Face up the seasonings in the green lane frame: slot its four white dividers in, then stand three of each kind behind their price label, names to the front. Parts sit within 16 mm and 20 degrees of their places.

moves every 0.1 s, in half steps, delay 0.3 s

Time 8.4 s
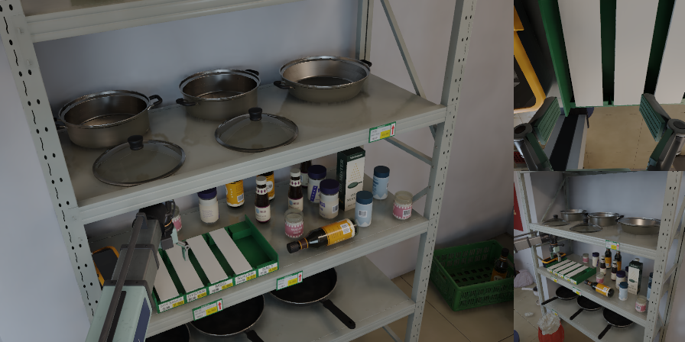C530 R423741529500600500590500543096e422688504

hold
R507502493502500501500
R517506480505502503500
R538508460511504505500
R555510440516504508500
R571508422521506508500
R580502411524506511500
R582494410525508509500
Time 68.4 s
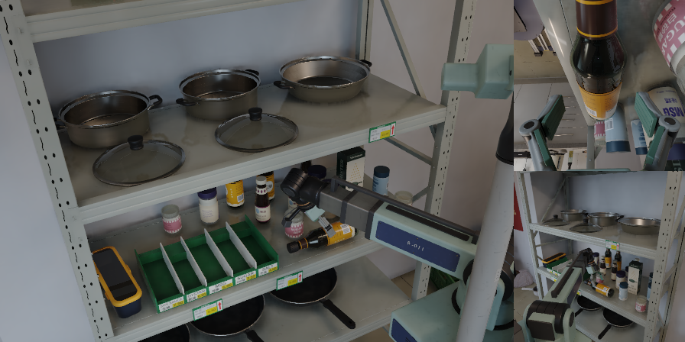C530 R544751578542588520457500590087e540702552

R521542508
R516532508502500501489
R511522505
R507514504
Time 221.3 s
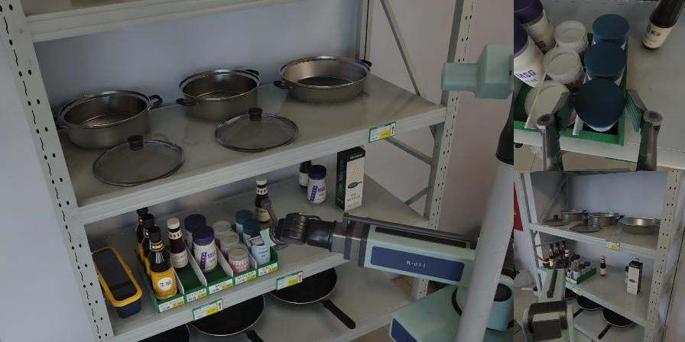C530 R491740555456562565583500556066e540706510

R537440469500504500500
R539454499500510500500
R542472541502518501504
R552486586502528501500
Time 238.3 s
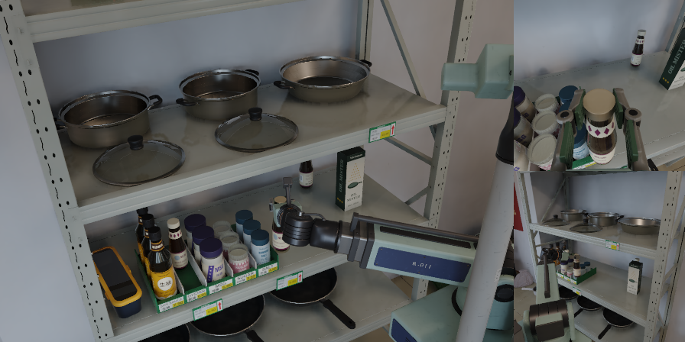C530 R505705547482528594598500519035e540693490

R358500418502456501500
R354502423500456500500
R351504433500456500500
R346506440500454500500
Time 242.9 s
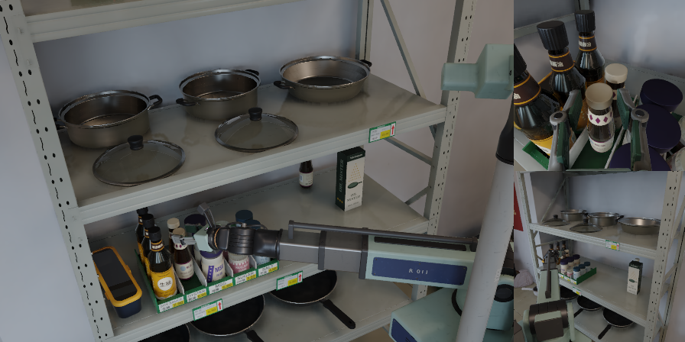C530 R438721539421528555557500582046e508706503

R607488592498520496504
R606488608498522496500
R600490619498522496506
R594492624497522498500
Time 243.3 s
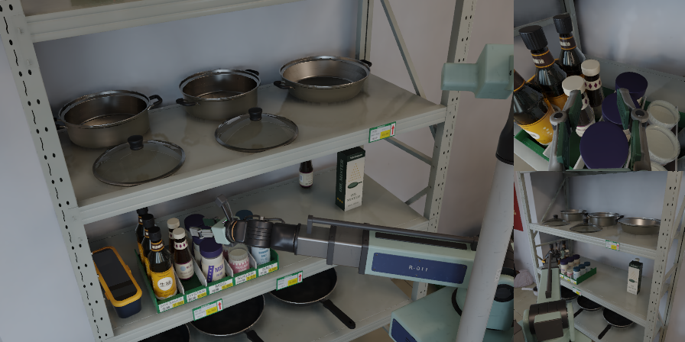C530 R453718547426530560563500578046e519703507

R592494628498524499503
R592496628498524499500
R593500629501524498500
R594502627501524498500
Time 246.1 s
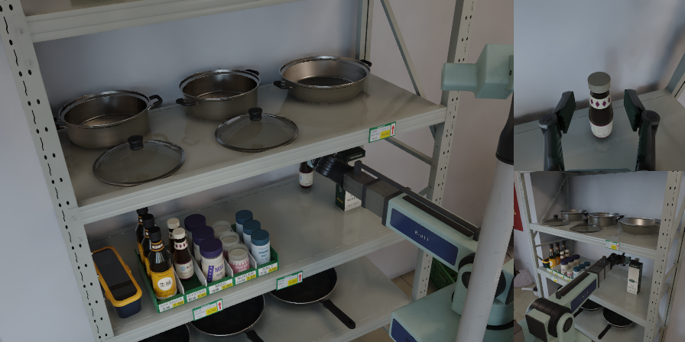C530 R539722657483528595598500518063e563707582

R492512542
R489518562
R488520566
R489518557
R491514547500500500483
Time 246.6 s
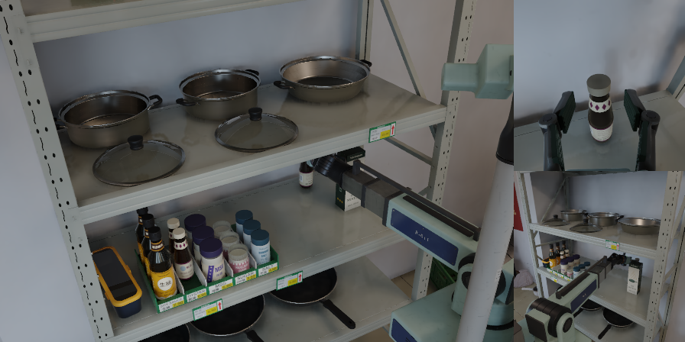C530 R538723661483528595598500518063e562708587

R494510532
R497506519
hold
hold
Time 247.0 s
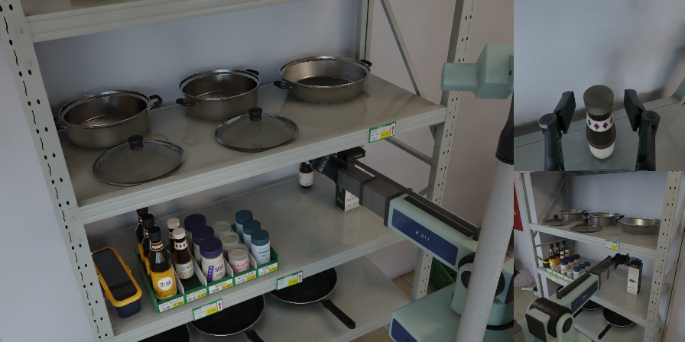C530 R537726670483528595598500518058e560710594

R499500502500500500460
R500500500500500500460
R500500500500500500465
hold
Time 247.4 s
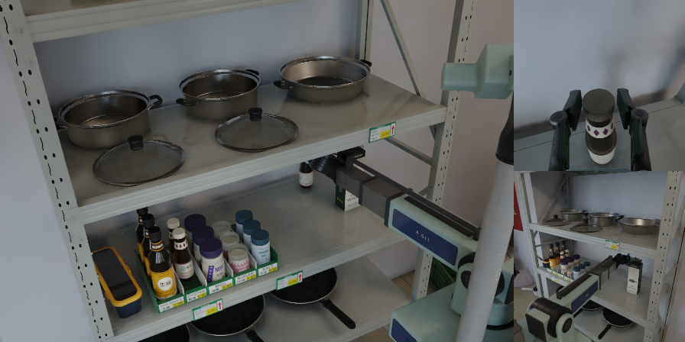C530 R537726671483527595598500518035e560710596

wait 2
R500482500
R499466497
R497456482500504500500
R493460460500508500500
R486472425500514500500
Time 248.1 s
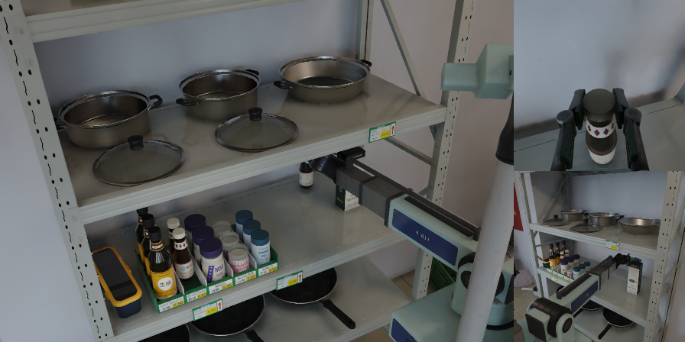C530 R537725671483528595598500518034e560709596

R480484394502520501500
R474492370502526501500
R473494357502530501500
R472496351500530500500
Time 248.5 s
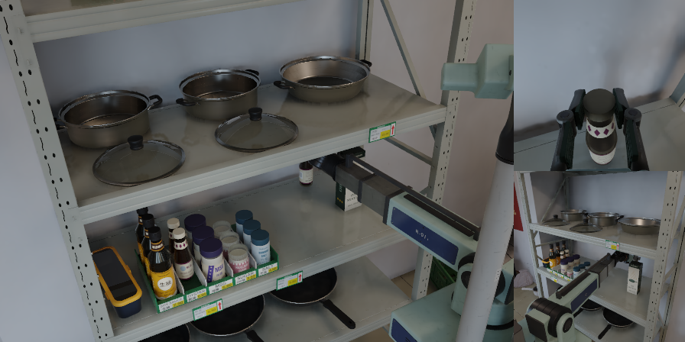C530 R535720664487528595599500514034e556705587

R474496348500530500500
R472496347500530500500
R472496347500532500500
R472496347501532498500
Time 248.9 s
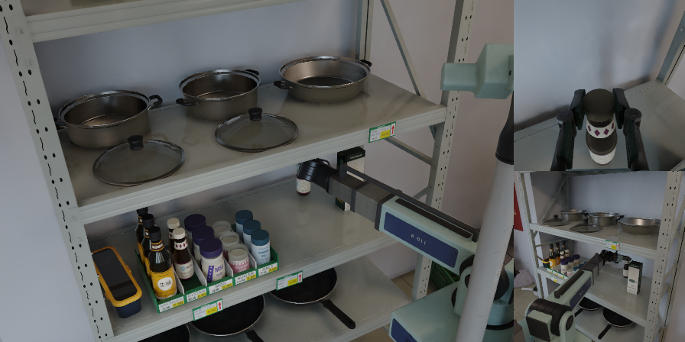C530 R531720643501528596600500499034e547705568

R472498347500532500500
R472498347500530500500
R472498347500530500500
R472498347500532500500
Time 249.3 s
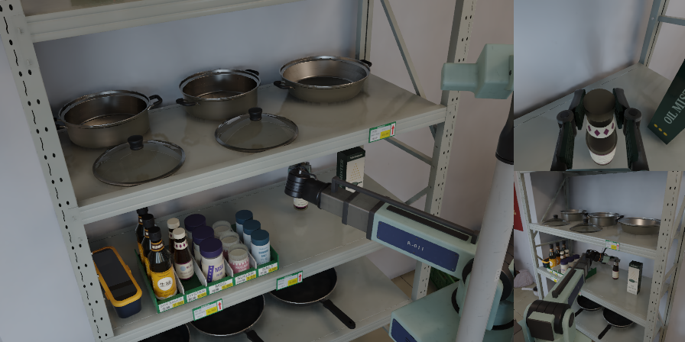C530 R527719617518528594598500481034e537704549

R472498347500532500500
R470498350500532500500
R470498357500530500500
R472498377500526500500
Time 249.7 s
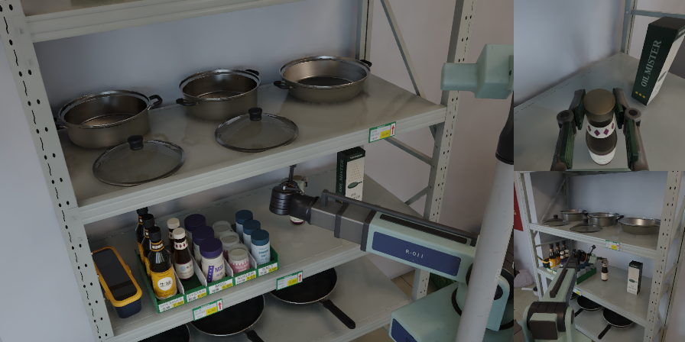C530 R522719594532528590594500466034e526704532

R476500404500520500500
R484500440500514500500
hold
hold
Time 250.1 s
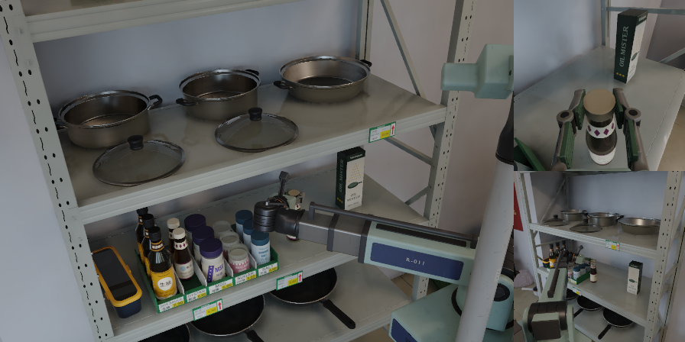C530 R519719576543528586589500455034e517704518

hold
hold
R499510497501500498500
R499522497
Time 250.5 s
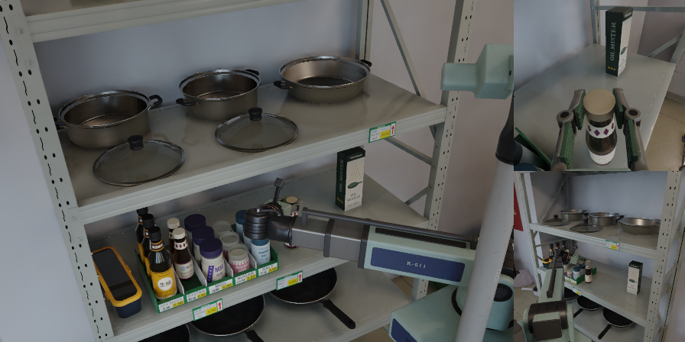C530 R517719571547528584587500451034e514704516

R499530497
R498532499
R500528500
R500522500
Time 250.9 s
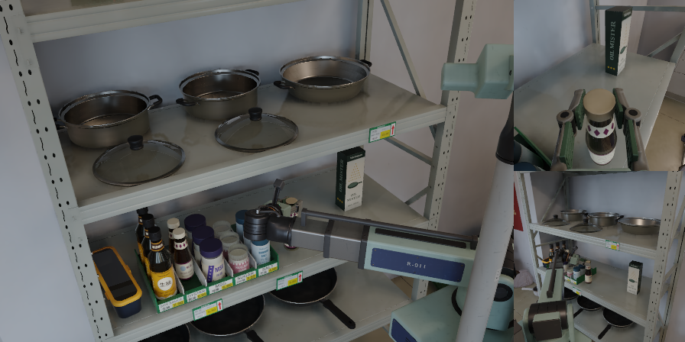C530 R517721570548527584587500450034e514707515

hold
hold
R501502498
hold
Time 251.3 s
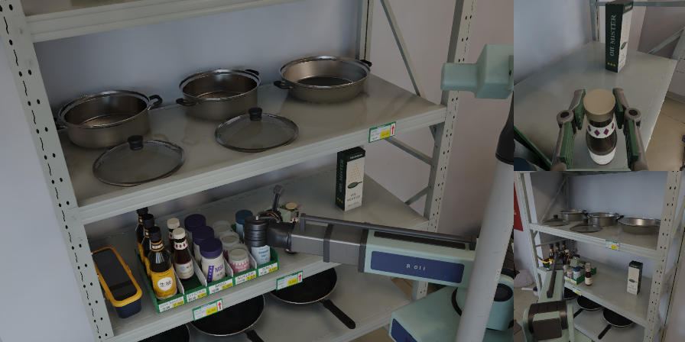C530 R517726570548527584587500451034e514710515

hold
R500502500500500500511
hold
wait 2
R494494491
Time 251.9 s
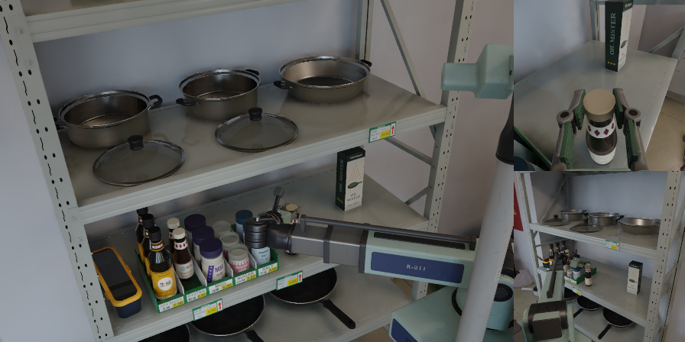C530 R517726570548527584587500450044e514711515

R486484474
R478472457500498500500
R471464446500494500500
R472462447497488501500
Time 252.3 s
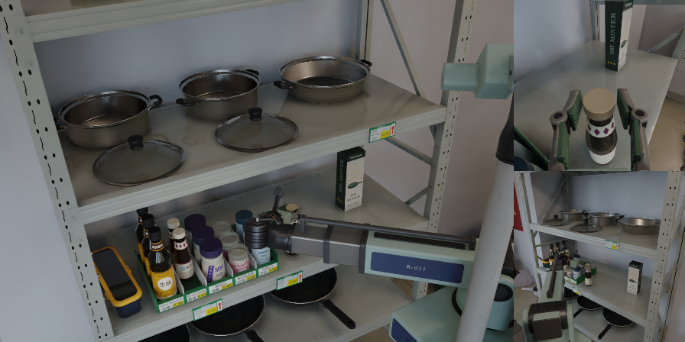C530 R517726570548527584587500451046e513710514

R482464458496478502500
R491468473493470503500
R497474486492462502500
R498476496491460504503
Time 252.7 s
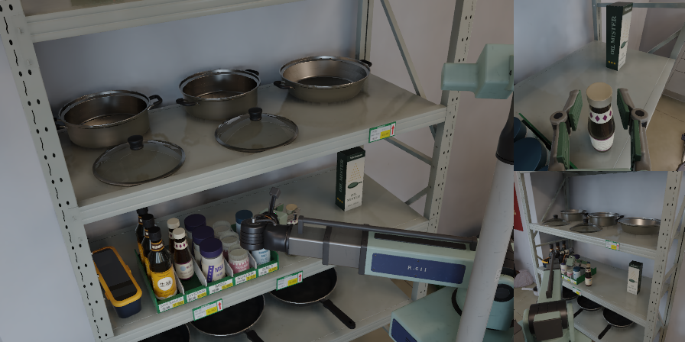C530 R513721562545527585589500454046e512705507

R497478505491458504500
R495480511491456504504
R493482519489454502500
R489486524488452500500
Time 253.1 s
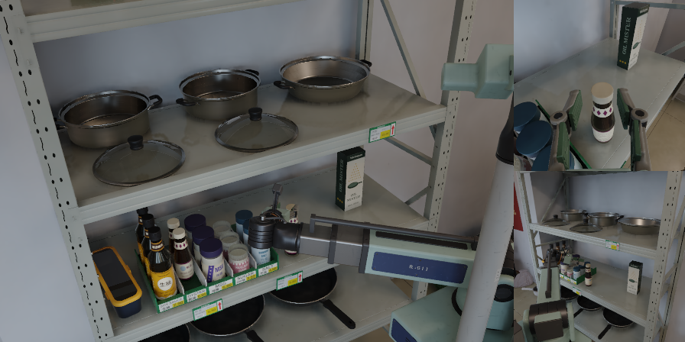C530 R512717560528532591596500471046e522700503

R486488529488452500500
R483492530488450500504
R482496531488450500500
R480498532487448499500
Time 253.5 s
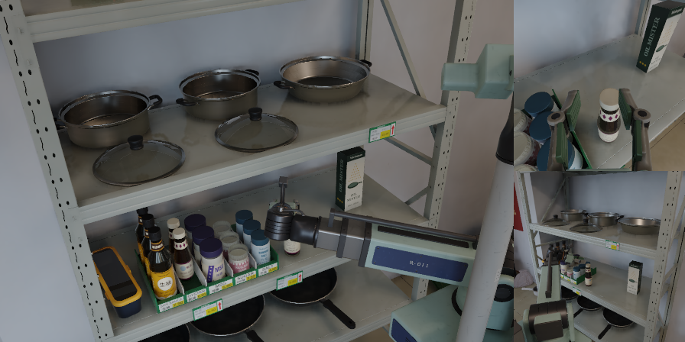C530 R510714563503538592600499497050e533695505

R477502533487448499500
R472508532488448497503
R471510531488450497500
R472512529489450495500
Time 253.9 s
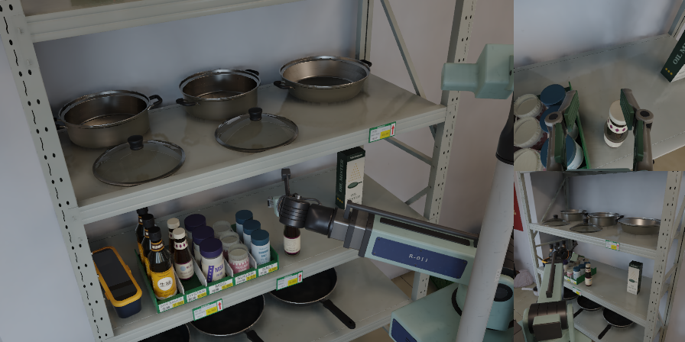C530 R508714568482544588598499520054e542692511

R473514528489450495500
R478514524491448496503
R480514520493448496500
R485512516495448497500
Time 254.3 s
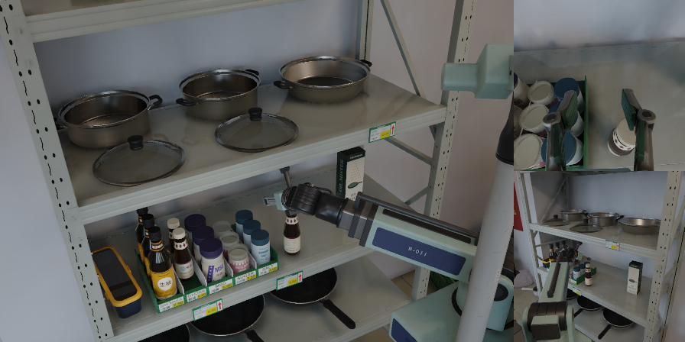C530 R503716573459551576588499548057e549691519

R488512511497448498500
R490510508498448499503
R495510504500448500500
R500508500500448500500
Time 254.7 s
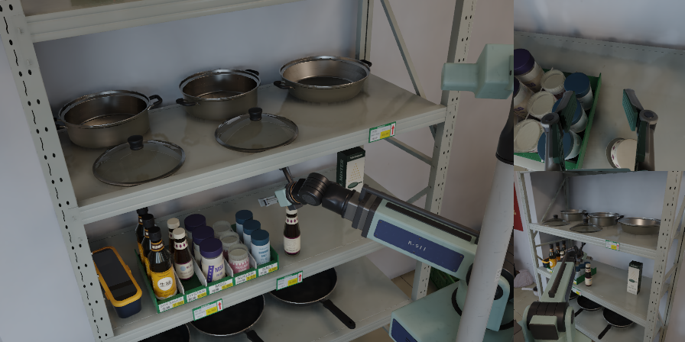C530 R500718575444554562574500567060e554691528

R504506498502450501500
R508502495501452503500
R513500491502452504500
R520496491503452507500
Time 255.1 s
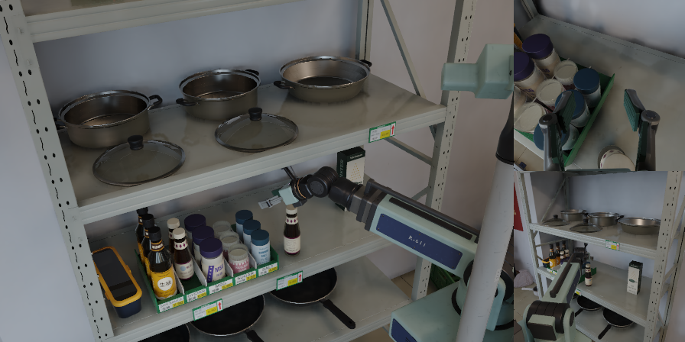C530 R500719576428555542551500586063e560692537

R526492488502450508500
R536486485502450511500
R544480483501448513500
R552476481502448515500
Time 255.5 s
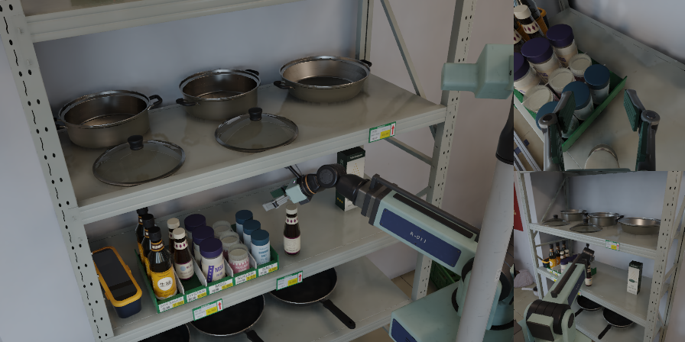C530 R502719575420553526531500595063e566693544

R560476481501450517500
R565480484500452519500
R567490488500456519500
R570504498498458522500
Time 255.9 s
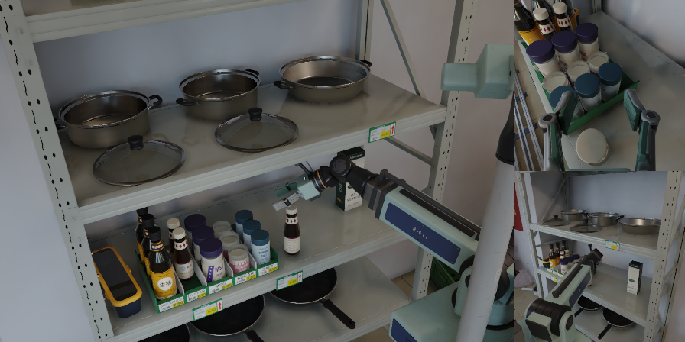C530 R509717573412548504505500600063e575694552

R572522506497460524500
R570534514495464523500
R560542517494470520500
R544536516496478514500
